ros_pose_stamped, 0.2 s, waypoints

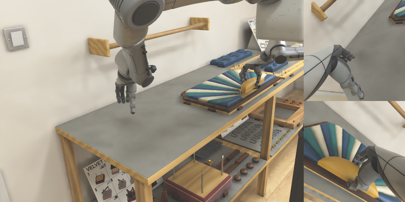R 317 -288 900, 4 0 -100, 100 0 4, 52, tips 13 16 134, 25 84 135, 7 85 135, -12 83 131. L 481 399 973, 0 0 -100, -91 42 0, 104, tips 9 10 133, 25 -112 135, 6 -113 135, -11 -113 131. Base. Camera -320 1060 1403, 66 -65 -38, -72 -69 -7
right_pose: {position: {x: 0.3168, y: -0.2882, z: 0.8999}, orientation: {x: 0.708, y: 0.706, z: 0.011, w: 0.014}}
right_gripper: {position: 0.0520}
right_thumb: {thumb_x: 0.0129, thumb_y: 0.0162, thumb_z: 0.1340}
right_index: {index_x: 0.0249, index_y: 0.0840, index_z: 0.1354}
right_middle: {middle_x: 0.0066, middle_y: 0.0847, middle_z: 0.1355}
right_ring: {ring_x: -0.0117, ring_y: 0.0834, ring_z: 0.1311}
left_pose: {position: {x: 0.4805, y: 0.3994, z: 0.9733}, orientation: {x: -0.537, y: 0.844, z: -0.002, w: 0.000}}
left_gripper: {position: 0.1037}
left_thumb: {thumb_x: 0.0088, thumb_y: 0.0099, thumb_z: 0.1331}
left_index: {index_x: 0.0249, index_y: -0.1124, index_z: 0.1349}
left_middle: {middle_x: 0.0065, middle_y: -0.1126, middle_z: 0.1353}
left_ring: {ring_x: -0.0114, ring_y: -0.1132, ring_z: 0.1313}
base: {forward: 0.0000, left: 0.0000, turn_left: 0.000}

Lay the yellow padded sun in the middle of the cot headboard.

right_pose: {position: {x: 0.3162, y: -0.2875, z: 0.8837}, orientation: {x: 0.708, y: 0.706, z: 0.012, w: 0.016}}
right_gripper: {position: 0.0370}
right_thumb: {thumb_x: 0.0140, thumb_y: 0.0363, thumb_z: 0.1308}
right_index: {index_x: 0.0238, index_y: 0.0738, index_z: 0.1334}
right_middle: {middle_x: 0.0064, middle_y: 0.0775, middle_z: 0.1335}
right_ring: {ring_x: -0.0117, ring_y: 0.0803, ring_z: 0.1307}
left_pose: {position: {x: 0.4807, y: 0.3995, z: 0.9732}, orientation: {x: -0.537, y: 0.844, z: -0.002, w: 0.000}}
base: {forward: 0.0000, left: -0.0001, turn_left: 0.000}
